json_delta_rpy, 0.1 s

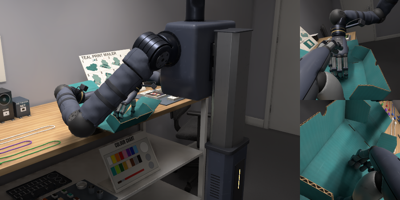R 465 -47 877, 13 2 -99, -5 100 1, 69, tips 15 5 124, 21 89 125, 4 89 125, -12 90 121, -27 91 108. L 416 116 966, -38 -48 -79, -24 88 -42, 96, tips 15 36 106, 21 -129 107, 4 -130 108, -13 -131 104, -31 -125 83. Base. Camera -640 1066 1418, 62 -73 -28, -76 -65 -1

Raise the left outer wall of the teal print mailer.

{"right": {"grip": 0.70}, "left": {"position": {"x": 0.4, "y": -0.4, "z": 0.0}}}
